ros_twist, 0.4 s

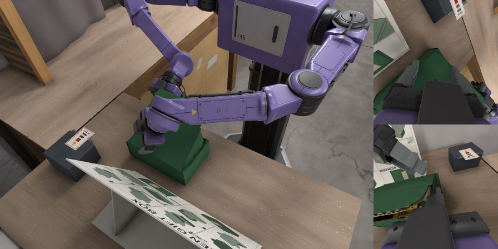R 536 -140 96, 91 8 -40, 8 -100 -3, 2. L 620 -84 116, 1 -58 -82, -62 -64 45, 80. Camera 907 373 737, -48 -46 -75, -63 77 -6

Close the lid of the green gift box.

right_twist: {linear: {x: -0.001, y: 0.000, z: 0.000}, angular: {x: 0.00, y: 0.00, z: 0.00}}
right_gripper: {position: 0.020}
left_twist: {linear: {x: -0.007, y: 0.000, z: -0.015}, angular: {x: 0.00, y: 0.00, z: 0.00}}
left_gripper: {position: 0.080}
